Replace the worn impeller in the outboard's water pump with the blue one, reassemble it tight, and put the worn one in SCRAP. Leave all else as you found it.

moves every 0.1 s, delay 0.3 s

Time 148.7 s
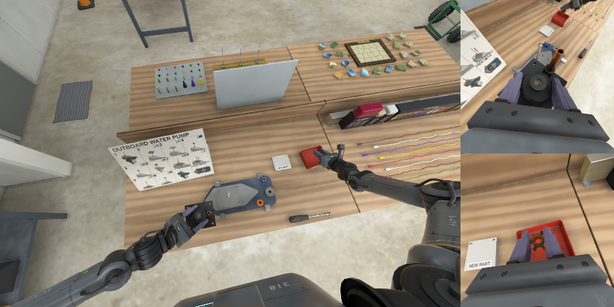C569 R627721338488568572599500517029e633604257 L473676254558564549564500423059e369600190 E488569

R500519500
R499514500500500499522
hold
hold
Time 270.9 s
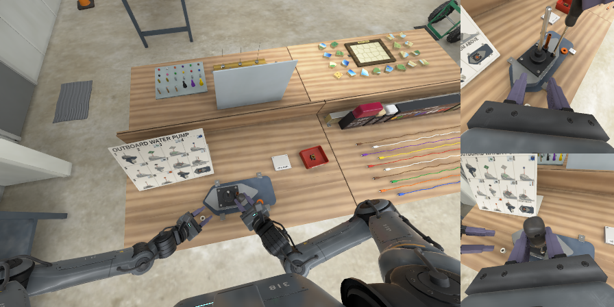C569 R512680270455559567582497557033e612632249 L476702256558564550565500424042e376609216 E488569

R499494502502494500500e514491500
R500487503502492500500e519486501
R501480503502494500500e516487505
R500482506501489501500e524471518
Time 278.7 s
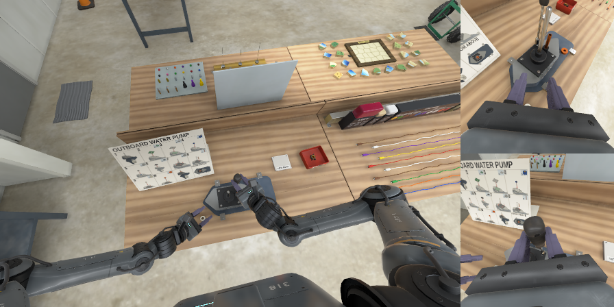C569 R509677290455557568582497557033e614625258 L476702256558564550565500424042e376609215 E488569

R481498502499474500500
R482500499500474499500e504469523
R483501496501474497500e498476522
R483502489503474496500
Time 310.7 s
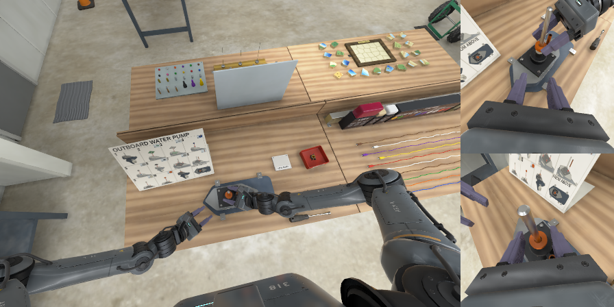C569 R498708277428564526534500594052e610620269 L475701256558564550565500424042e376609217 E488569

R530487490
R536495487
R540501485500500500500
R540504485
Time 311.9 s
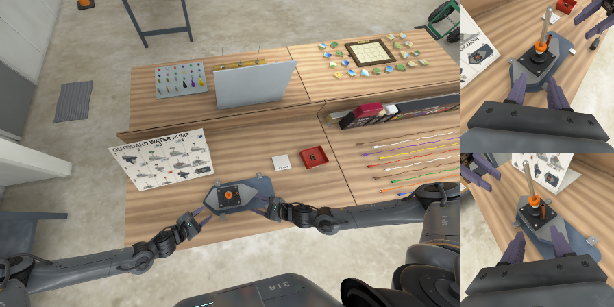C569 R529701266428564526534500594052e634604256 L476702256558564550565500424042e376609217 E488569

hold
hold
hold
hold
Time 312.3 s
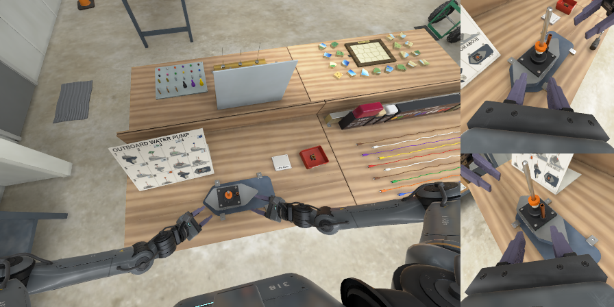C569 R529701266428564526534500594052e634604256 L476702256558564550565500424042e376609217 E488569

hold
hold
hold
hold
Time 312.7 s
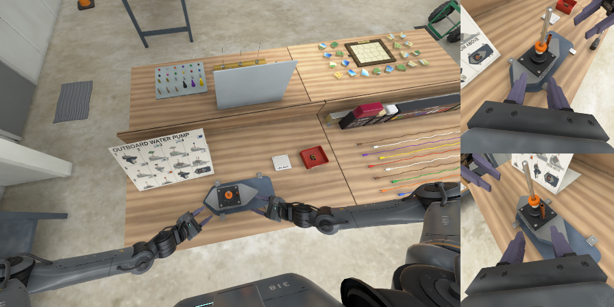C569 R529701266428564526534500594052e634604256 L476702256559564550565500424042e376609217 E488569

hold
hold
hold
hold
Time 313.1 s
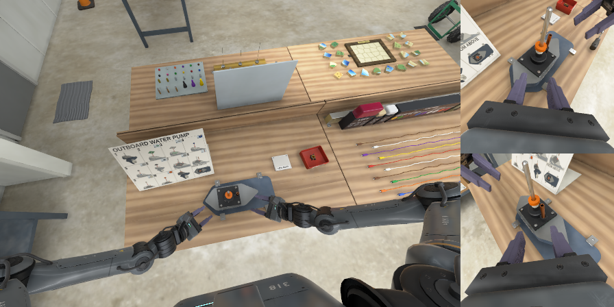C569 R529701266428564526534500594052e634604256 L476702256559564550565500424042e376609217 E488569

done
